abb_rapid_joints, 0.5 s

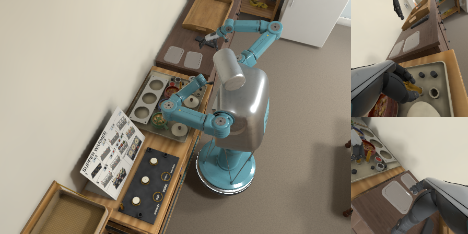R joints 73 128 -57 133 110 -45 -1, 360 -444 175, 0 0 -100, 99 17 0, 96, tips 15 -12 123, 21 106 124, 4 106 125. L joints 96 -2 -92 114 47 -78 69, 373 -150 61, 0 0 -100, -65 76 0, 21, tips 15 -28 125, 24 -62 126, 7 -67 125. Torso joints 162. Base. Camera 97 1104 1579, 17 -54 -82, -94 -34 3
T_ROB_R: MoveAbsJ [73.3,128.4,-56.9,132.9,109.5,-44.7,-1.1], vmax, fine, tool0;
T_ROB_R: g_MoveTo 96.0;
T_ROB_R: Set_thumb [15.0,-12.0,123.1];
T_ROB_R: Set_index [21.2,105.7,124.2];
T_ROB_R: Set_middle [4.1,106.3,125.3];
T_ROB_L: MoveAbsJ [96.4,-1.8,-91.8,114.0,46.8,-77.8,69.1], vmax, fine, tool0;
T_ROB_L: g_MoveTo 21.2;
T_ROB_L: Set_thumb [15.3,-28.1,124.7];
T_ROB_L: Set_index [24.2,-62.1,125.9];
T_ROB_L: Set_middle [6.8,-66.6,125.4];
Set_torso [162.3];
Set_base [0.0,0.0,0.0];

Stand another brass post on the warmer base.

T_ROB_R: Set_index [21.2,105.6,124.3];
T_ROB_L: MoveAbsJ [94.8,-1.6,-93.7,113.6,44.5,-76.8,69.6], vmax, fine, tool0;
T_ROB_L: g_MoveTo 0.0;
T_ROB_L: Set_thumb [15.4,-38.2,124.8];
T_ROB_L: Set_index [23.4,-51.7,125.6];
T_ROB_L: Set_middle [6.8,-56.1,125.5];
Set_base [0.0,-0.1,0.0];
